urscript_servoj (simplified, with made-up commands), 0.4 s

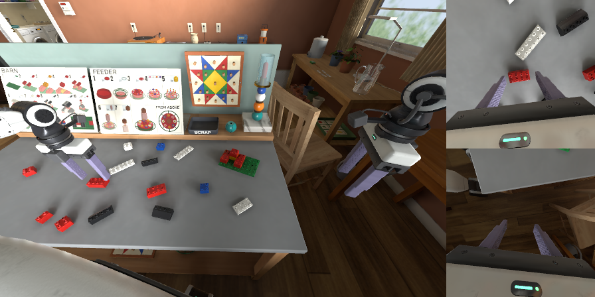R joints 106 44 -105 93 -79 86 -42, 498 -240 147, 0 0 -100, 100 -2 0, 73. L joints 82 95 -93 94 90 -79 12, 334 580 50, 0 -1 -100, 24 -97 1, 81. Torso joints 320. Base. Head 17 44. Camera 149 25 514, 69 21 -69, 30 -95 0
right: servoj([1.8485, 0.7729, -1.8345, 1.6189, -1.3757, 1.4946, -0.7394])
right: rq_move(109)
left: servoj([1.4345, 1.6662, -1.6244, 1.6326, 1.5775, -1.3800, 0.2068])
left: rq_move(93)
set_torso([0.320])
set_base([0.000, 0.000, 0.0000])
set_head([0.3012, 0.7607])

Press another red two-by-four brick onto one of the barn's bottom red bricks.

left: servoj([1.4288, 1.6688, -1.6283, 1.6338, 1.5704, -1.3707, 0.2202])
set_base([0.000, 0.000, -0.0001])
set_head([0.2997, 0.7607])
